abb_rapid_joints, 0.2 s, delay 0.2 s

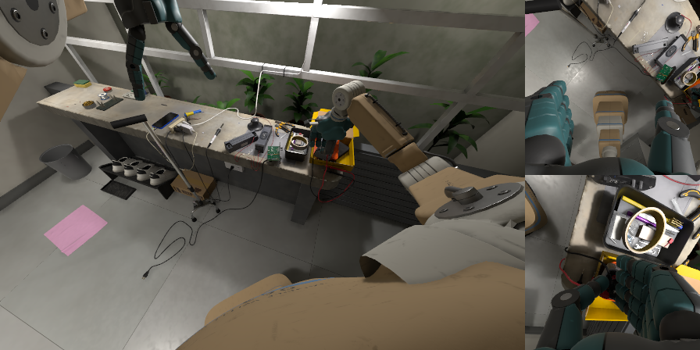R joints 19 53 90 47 -96 29, 530 -535 104, 19 -9 -98, 90 -39 21, 12, tips 0 -20 181, 43 17 184, 14 17 184, -14 17 184, -43 17 184. L joints 115 1 1 24 -106 114, 660 -33 434, 1 0 -100, 0 -100 0, 156, tips 0 97 180, 43 -93 183, 14 -93 183, -14 -93 183, -43 -93 183. Torso joints 462. Camera 101 -38 635, 57 -26 -78, -42 -91 0
T_ROB_R: MoveAbsJ [19.2,52.8,90.5,46.9,-95.9,28.5], vmax, fine, tool0;
T_ROB_R: g_MoveTo 11.7;
T_ROB_R: Set_thumb [0.0,-20.4,180.5];
T_ROB_R: Set_index [42.7,17.1,183.6];
T_ROB_R: Set_middle [14.2,17.1,183.6];
T_ROB_R: Set_ring [-14.2,17.1,183.6];
T_ROB_R: Set_little [-42.7,17.1,183.6];
T_ROB_L: MoveAbsJ [114.6,1.3,1.3,23.7,-106.1,113.9], vmax, fine, tool0;
T_ROB_L: g_MoveTo 156.4;
T_ROB_L: Set_thumb [0.0,96.6,180.2];
T_ROB_L: Set_index [42.7,-93.4,183.4];
T_ROB_L: Set_middle [14.2,-93.4,183.4];
T_ROB_L: Set_ring [-14.2,-93.4,183.4];
T_ROB_L: Set_little [-42.7,-93.4,183.4];
Set_torso [462.4];

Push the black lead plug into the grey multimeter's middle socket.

T_ROB_R: MoveAbsJ [18.8,53.0,91.2,47.2,-95.9,29.0], vmax, fine, tool0;
T_ROB_R: g_MoveTo 11.9;
T_ROB_R: Set_thumb [0.0,-20.2,180.6];
T_ROB_R: Set_index [42.7,17.2,183.6];
T_ROB_R: Set_middle [14.2,17.2,183.6];
T_ROB_R: Set_ring [-14.2,17.2,183.6];
T_ROB_R: Set_little [-42.7,17.2,183.6];
T_ROB_L: MoveAbsJ [114.5,1.3,1.5,23.7,-106.1,113.9], vmax, fine, tool0;
